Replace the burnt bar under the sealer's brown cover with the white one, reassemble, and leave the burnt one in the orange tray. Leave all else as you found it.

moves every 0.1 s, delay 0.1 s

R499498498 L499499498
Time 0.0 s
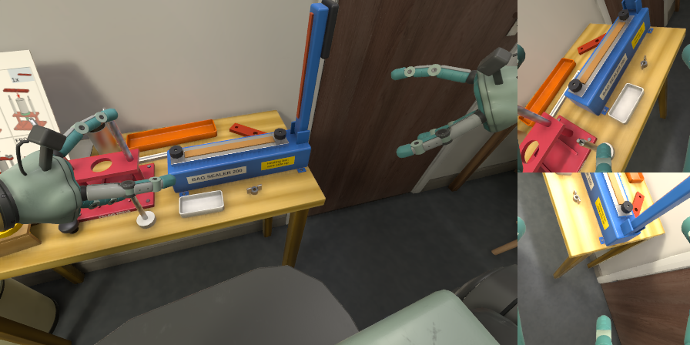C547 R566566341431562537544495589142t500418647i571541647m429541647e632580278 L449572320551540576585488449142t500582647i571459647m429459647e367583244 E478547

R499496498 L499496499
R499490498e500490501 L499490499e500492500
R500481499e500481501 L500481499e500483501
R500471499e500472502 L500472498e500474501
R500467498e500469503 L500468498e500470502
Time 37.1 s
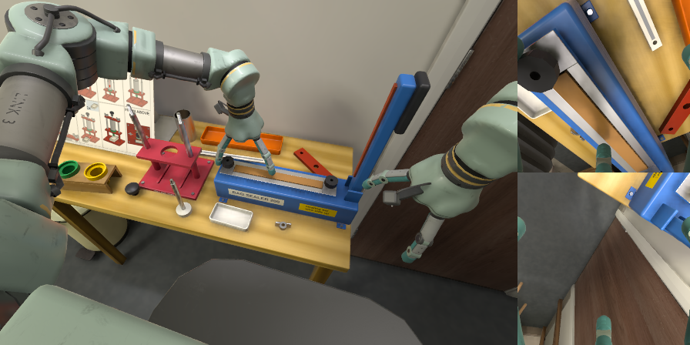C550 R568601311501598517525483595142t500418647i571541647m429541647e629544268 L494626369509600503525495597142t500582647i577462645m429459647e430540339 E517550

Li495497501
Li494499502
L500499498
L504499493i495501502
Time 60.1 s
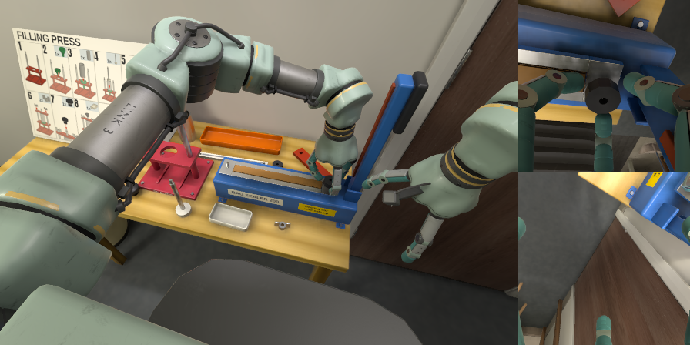C550 R568602311501598517525483595142t500418647i571541647m429541647e629544268 L545626348510599494589494546041t500528647i525486646m475486646e473545338 E517550

Lt500496500i496502500m504502500
Lt500496500i496502500m504502500
Lt500500499i496502500m504502500
L499498499500499499500i500499500m504503500
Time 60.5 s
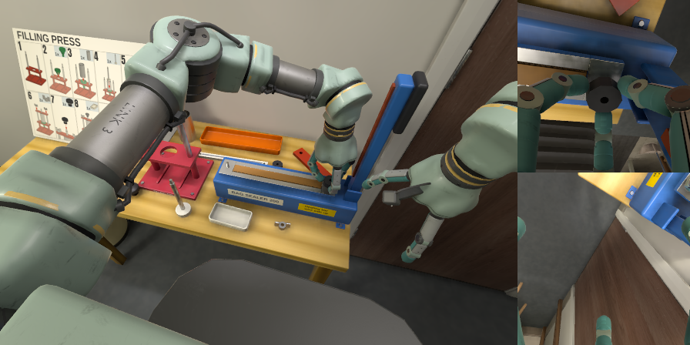C550 R568602311501598517525483595142t500418647i571541647m429541647e629544268 L545626348510599494589494546030t500523647i521488647m480488647e473545338 E517550

L498498499500493499500t500495498i495503498m504503498
L499498499500486499500t500490497i490506495m509505495e501499500
L498498499500481500500
L499498499500479500500
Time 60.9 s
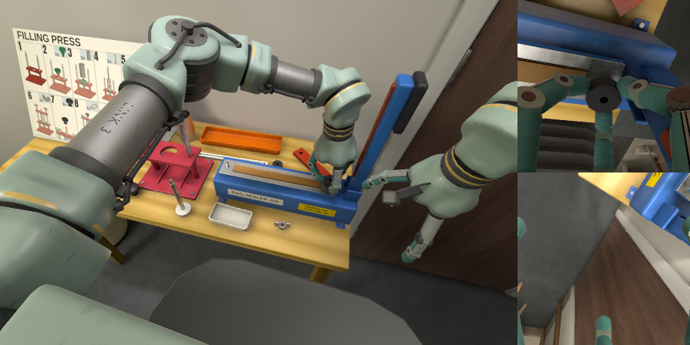C550 R568602311501598517525483595142t500418647i571541647m429541647e629544268 L545626348511599495584493555028t500522646i520489646m481489646e472544339 E517550

L498498498500479500500
L498498499500479500500
L498497499500479500500
L498497499500479500500
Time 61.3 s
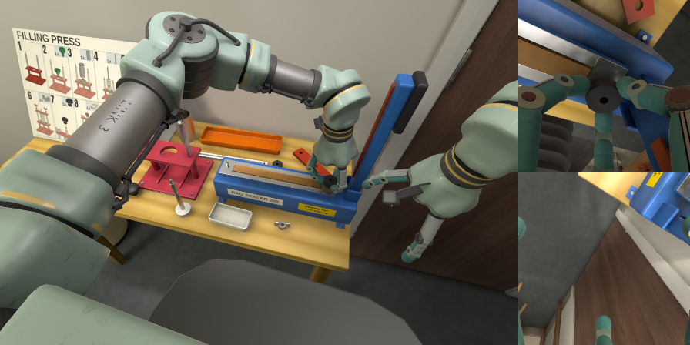C550 R568602311501598517525483595142t500418647i571541647m429541647e629544268 L545626348512599497567494574028t500522646i520489646m481489646e471543339 E517550

L499498498500479500500
L499498498500480500500
L499496498500486500500
L499493499
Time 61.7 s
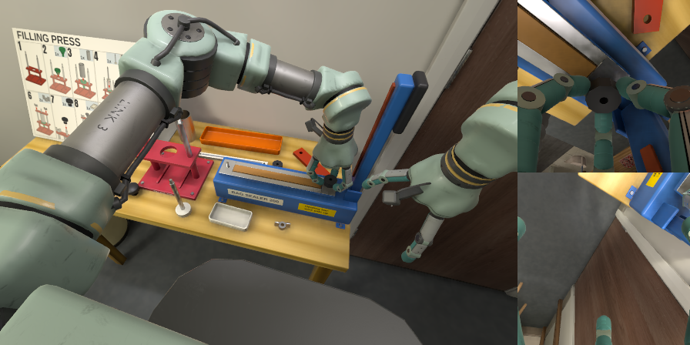C550 R568602311501598517525483595142t500418647i571541647m429541647e629544268 L545625348512599500547494588028t500521646i520489646m481489646e471543339 E517550

L498492499
L498492499
L498492499
L499491499
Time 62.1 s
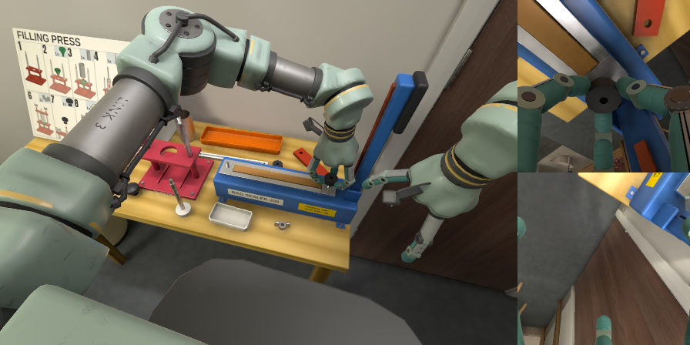C550 R568602311501598517525483595142t500418647i571541647m429541647e629544268 L545623348512599501544494590028t500521646i520489646m481489646e471542339 E517550

L499491499
L499491499
L498492499
L498492499
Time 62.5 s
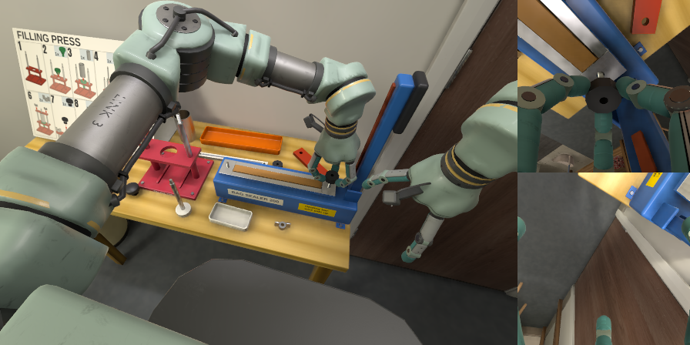C550 R568602311501598517525483595142t500418647i571541647m429541647e629544268 L545620348512599501544494590028t500521646i520489646m481489646e471540338 E517550

L498493499
hold
hold
L499498499
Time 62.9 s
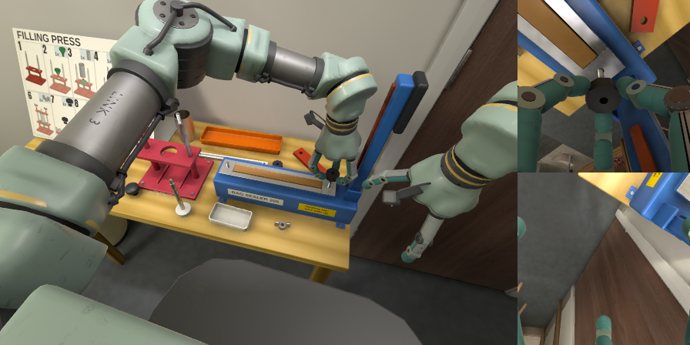C550 R568602311501598517525483595142t500418647i571541647m429541647e629544268 L545619348512599501544494590028t500521646i520489646m481489646e471539338 E517550

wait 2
L496498505500499500500
L492498512500498500500
L486500523500496500500
L482503532500494500500
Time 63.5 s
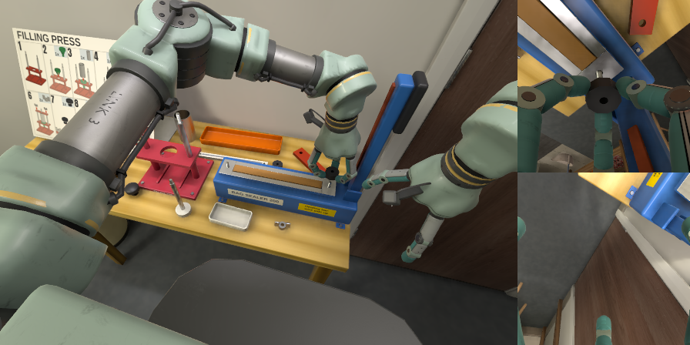C550 R568602311501598517525483595142t500418647i571541647m429541647e629544268 L544618350512599501543494590028t500521646i520489646m481489646e469539339 E517550

L478510540500491500500
L477516543500490499500
L476523542501489499500
L477527540501490500500
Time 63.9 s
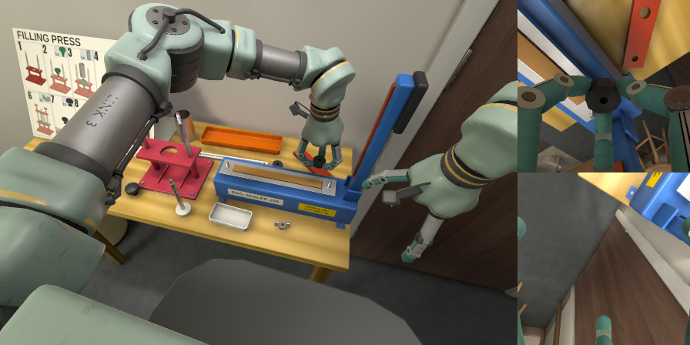C550 R568602311501598517525483595142t500418647i571541647m429541647e629544268 L537623364512599501534495594028t500521646i520489646m481489646e465544340 E517550

L478533535501490500500
L479538530500490500500
L484542521501490500500
L490543512501491500500
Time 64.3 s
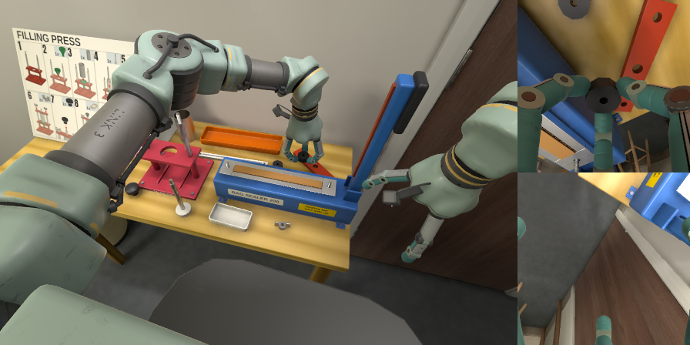C550 R568602311501598517525483595142t500418647i571541647m429541647e629544268 L531633375512599503523494597028t500521646i520489646m481489646e465551340 E517550

L495537504501494500500
L498528501
L499518499500498500500
L499512498500499500500
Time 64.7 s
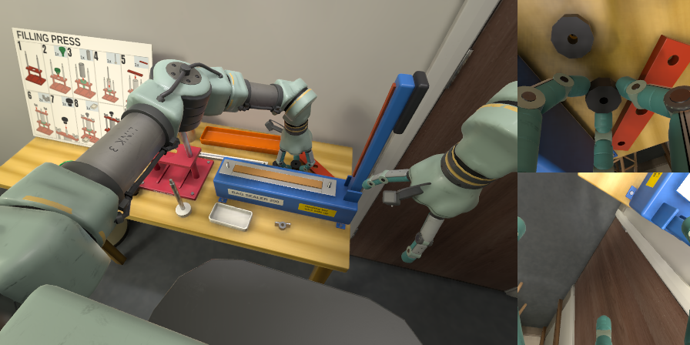C550 R568602311501598517525483595142t500418647i571541647m429541647e629544268 L528647379511599504515494599028t500521646i520489646m481489646e467562339 E517550

hold
hold
Li490507495m509505496
Li489507495m510505496
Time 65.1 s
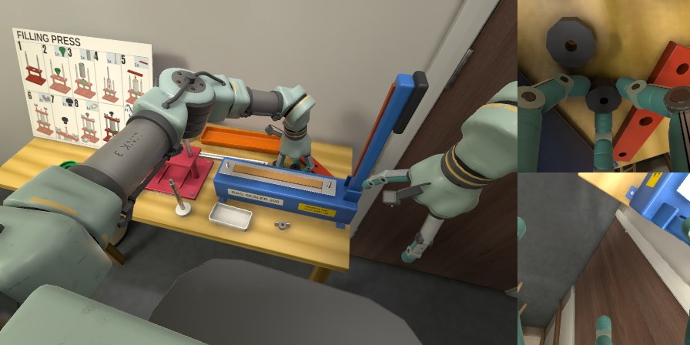C550 R568602311501598517525483595142t500418647i571541647m429541647e629544268 L528650379511599504514494599028t500521646i520489646m481489646e467564339 E517550

Lt500492497
Rt500504500i497498500m503498500 Lt500494498i492505497m508504497
Rt500512500i490494500m510494500 Lt500498499i497502499m503501499
Ri490494500m510494500 Lt500501500i501500500m499500500
Rt500510499i491495499m509495499 Lt500502500i502499500m498499500
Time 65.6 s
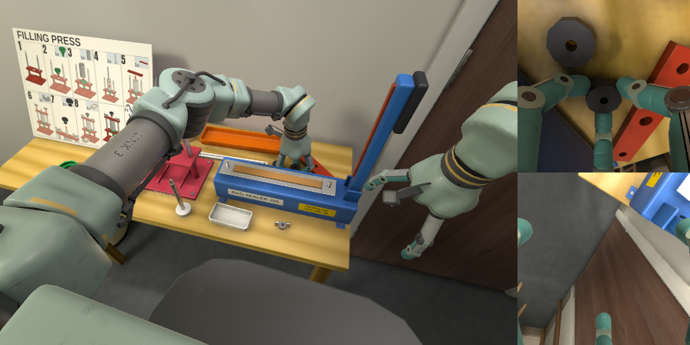C550 R568602311501598517525483595127t500428647i562536647m438536647e629544268 L528650379511599504514494599030t500523646i520489646m481489646e467564339 E517550

Rt500506500i491495500m509495500 Lt500503500i503498500m497498500
Rt500505500i490495500m510495500 Lt500504500i504498500m497498500
Rt500505500i490494500m510494500 L499499499t500505500i503498500m496498500
Rt500506500i490494500m510494500
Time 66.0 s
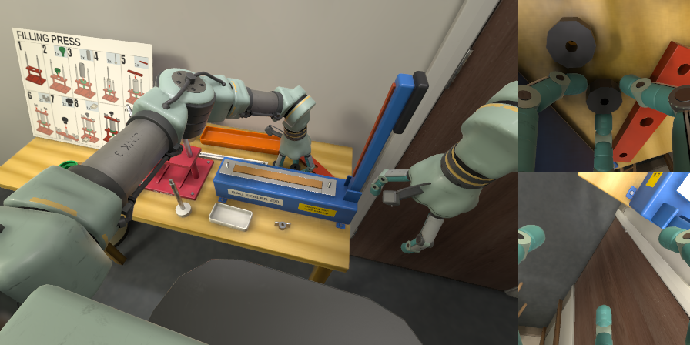C550 R568602311501598517525483595105t500436647i551529647m449529647e629544268 L528650379511599504514494599038t500527646i524487646m477487646e467564339 E517550

Rt500508500i496498500m504498500 Li501499500
Rt500508500i496498500m504498500
Rt500509500i497498500m503498500
Rt500499500i495497500m505497500
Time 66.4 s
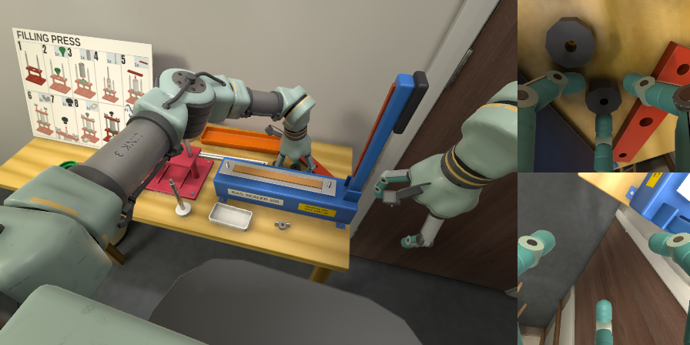C550 R568602311501598517525483595089t500446647i545526647m455526647e629544268 L528650379511599504514494599041t500529646i525486646m475486646e467564339 E517550

Rt500512499i480488496m520488496
Rt500503500i499500500m501500500
Rt500501500i503501500m497501500
Rt500498500i509505501m491505501
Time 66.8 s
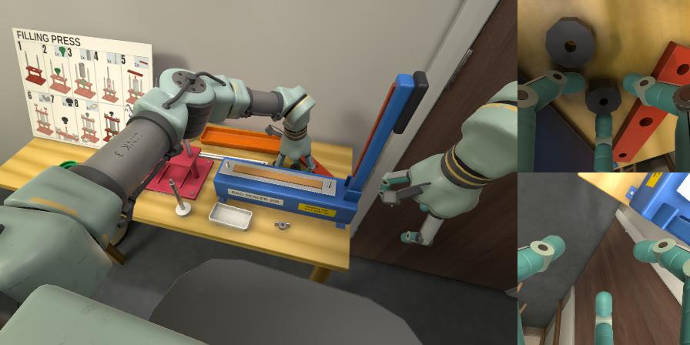C550 R568602311501598517525483595075t500451647i538522646m462522646e629544268 L528650379511599504514494599041t500529646i525486646m475486646e467564339 E517550

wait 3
Ri501501500m499501500
L498497499
L498492499
L498484499
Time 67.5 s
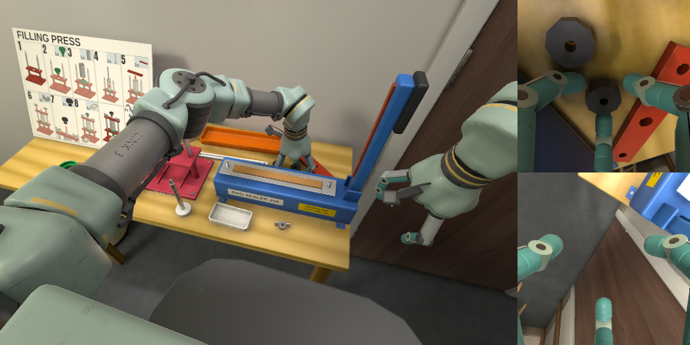C550 R568602311501598517525483595082t500450646i543525646m457525646e629544268 L528650379511599504514494599041t500529646i525486646m475486646e467563339 E517550

L499472498501501500500
R498499499 L498461498502502500500
R493499502 L493452496503503500500
R486500506499500500500 L485449494504503499500
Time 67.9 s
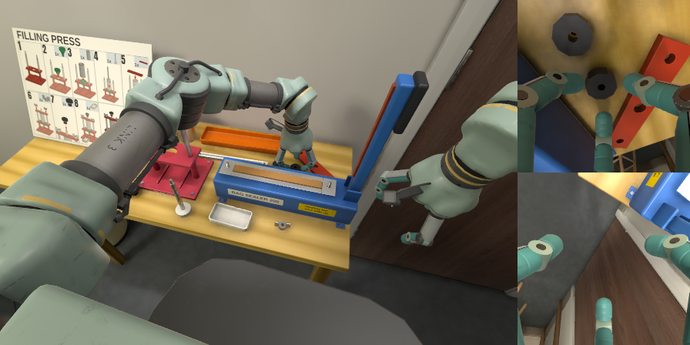C550 R568602311501598517525483595083t500450646i543525646m457525646e629544268 L528642379511599505515493599041t500529646i525486646m475486646e465558340 E517550

R474501513498500500500 L471452490504503499500
R463503520 L460457486504504500500
R452505526497500500500 L451464481504504500500
R446506530497500500500 L448468477504504500500
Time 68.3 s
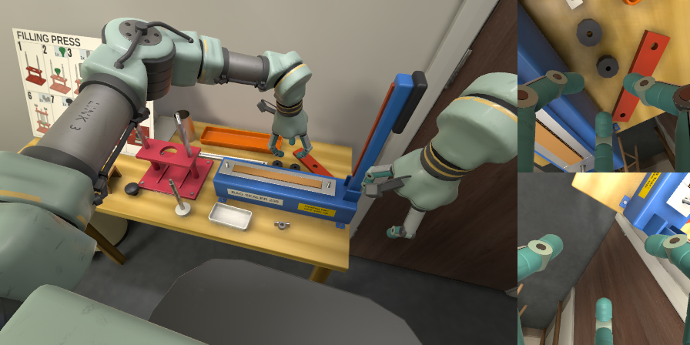C550 R559603316501599515525485596083t500450646i543525646m457525646e619544280 L519624376512599510520487597041t500529646i525486646m475486646e447542341 E517550

R444507533496500500500 L447471475504504500500
R445508535496500500500e447508543 L447473473503504500500
R449509538497500500500e446511539 L448474472503504500500e446479484
R452510541497500501500 L448475471503504500500e445480480
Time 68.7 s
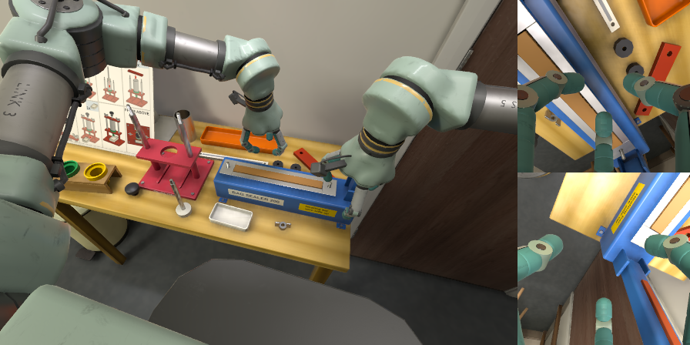C550 R543605326501599511525489596083t500450646i543525646m457525646e607545291 L503616369513598515524483596041t500529646i525486646m475486646e432535338 E517550

R455511544497500501500 L448474472504504500500
R458514546497500501500 L448476472504504500500
R460518546497500500500 L452478474504504500500
R463523545497500500500 L458481476503503500500
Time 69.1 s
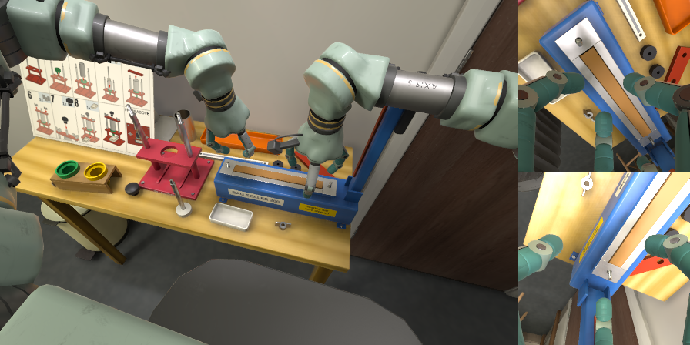C550 R525610343501600505525495597083t500450646i543525646m457525646e582549305 L483606358515597519529477593041t500529646i525486646m475486646e407528328 E517550

R469530539497500501500 L468485482502502501500
R476534532498500501500 L478489487
R486534521498500501500 L490493492501501501500
R493530511 L497496496
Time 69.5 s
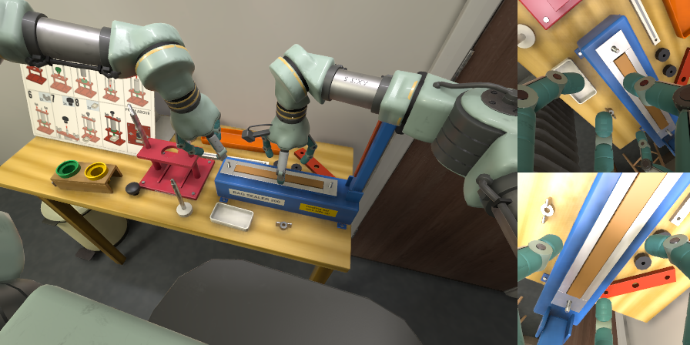C550 R515621357500600501525499597083t500450646i543525646m457525646e566556309 L472602353515597521531475592041t500529646i525486646m475486646e398527321 E517550

R499525504
R500521500
R501516499
R500510498
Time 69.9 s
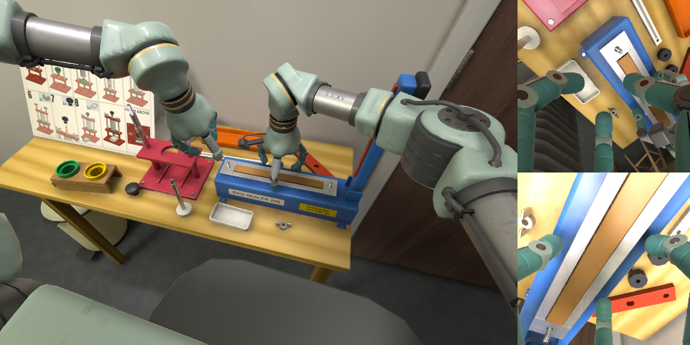C550 R513630359500600500525500597083t500450646i543525646m457525646e562561309 L472601353515596522532475591041t500529646i525486646m475486646e397527321 E517550

R501505498
hold
R501501498
hold
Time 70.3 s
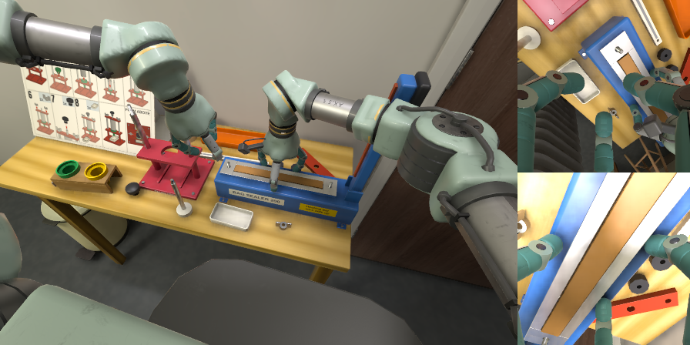C550 R513632359500600501525499597083t500450646i543525646m457525646e562562309 L472601353515596522531475591041t500529646i525486646m475486646e398527321 E517550

hold
Ri501500501m500500501
hold
L502499498
L503499498
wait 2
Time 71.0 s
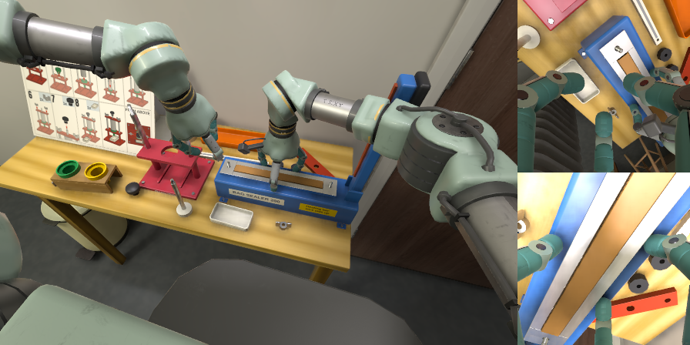C550 R513632359500600501525499597082t500450646i542524647m457524647e562562309 L472602353515596522531475591041t500529646i525486646m475486646e398527322 E517550

hold
Lm499499500
Ri502501500m500501500 Lt500507502i506497502m494496502
Lt500523505i520488505m480488505
Lt500537503i535480503m465480503
Lt500542498i538478498m462478498
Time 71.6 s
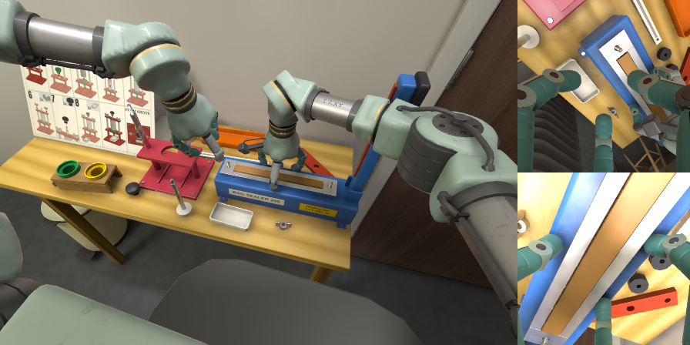C550 R513632359500600501525499597082t500450646i543524647m457525646e562562309 L472602353515596522531475591071t500544651i537479650m463478650e398527322 E517550

Li528484495m473484495
Lt500518496m486492496
Ri502502500
hold
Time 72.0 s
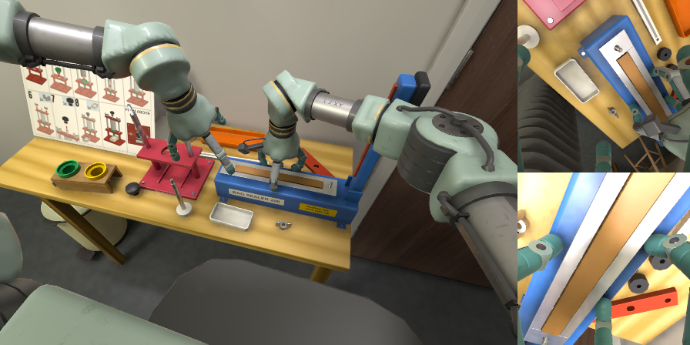C550 R513632359500600501525499597082t500450646i543524646m457525646e562562309 L472602353515596522531475591142t500582647i570460647m430460647e398527322 E517550

Rt500503500i498499500m503499500 Lt500499500
R501500498t500510500i491495500m509495500
Rt500504500i495497500m505497500
Rt500506499i490494499m510494499
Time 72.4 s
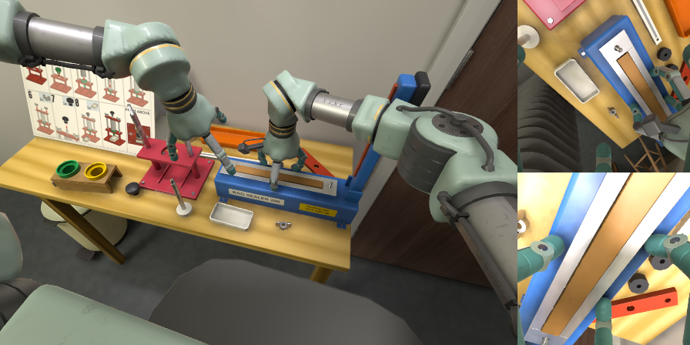C550 R513632359500600501525499597074t500456647i540523646m460523646e562562309 L472602353515596522531475591142t500582647i571459647m429459647e398527322 E517550

R501500497t500505499i492495499m508495499
Rt500508499i491495499m510495499
Rm509495499
Rt500508499i492495499
Rm508494499
Ri492494499
hold
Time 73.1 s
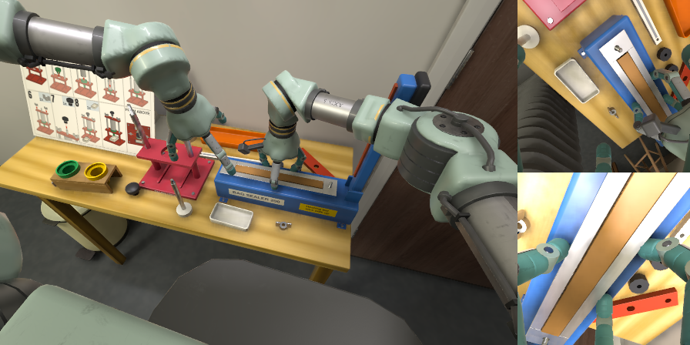C550 R513632359500600501525499597069t500457646i536522646m464522646e562562309 L472602353515596522531475591142t500581647i571459647m430459647e398527321 E517550

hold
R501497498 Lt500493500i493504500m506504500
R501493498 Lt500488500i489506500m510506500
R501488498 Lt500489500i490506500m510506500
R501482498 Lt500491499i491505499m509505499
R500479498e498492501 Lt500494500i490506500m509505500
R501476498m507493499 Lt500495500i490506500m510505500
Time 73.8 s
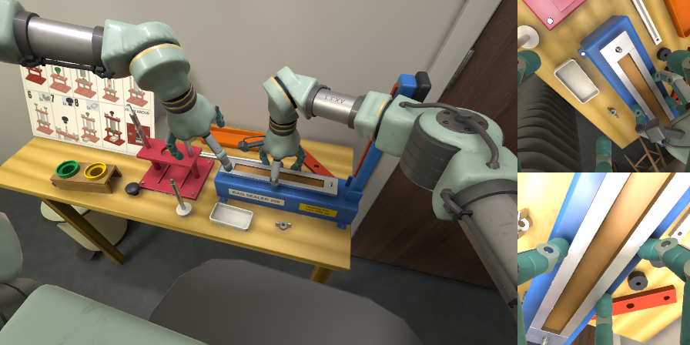C550 R513629359500600500525500597068t500457646i536521647m464521647e563560308 L472602352515597522531475591120t500568647i559466647m441466647e398527321 E517550

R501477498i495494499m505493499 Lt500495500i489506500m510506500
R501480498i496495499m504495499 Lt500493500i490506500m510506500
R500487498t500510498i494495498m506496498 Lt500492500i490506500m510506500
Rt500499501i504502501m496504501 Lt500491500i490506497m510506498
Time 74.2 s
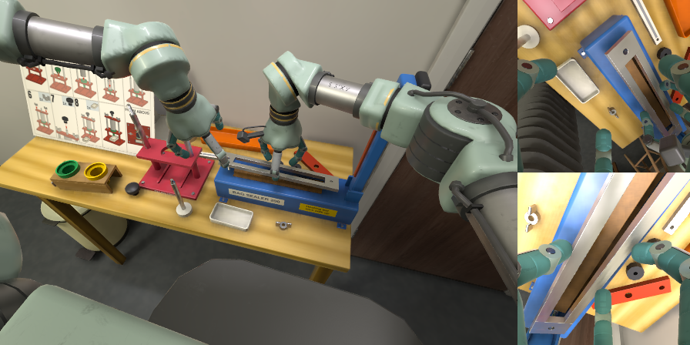C550 R513621359500600500525500597053t500463646i530517645m471516645e563555309 L472601352515596522531475591093t500560647i545474647m455474647e398527321 E517550

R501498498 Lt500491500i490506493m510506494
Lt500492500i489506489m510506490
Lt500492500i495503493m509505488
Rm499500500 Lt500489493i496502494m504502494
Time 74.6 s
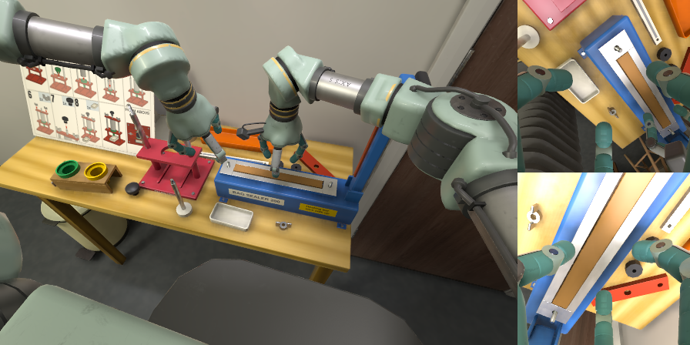C550 R513621359500600500525500597060t500462647i533519647m467519647e563555309 L472601352515596522531475591068t500550647i532481640m467481641e398527321 E517550

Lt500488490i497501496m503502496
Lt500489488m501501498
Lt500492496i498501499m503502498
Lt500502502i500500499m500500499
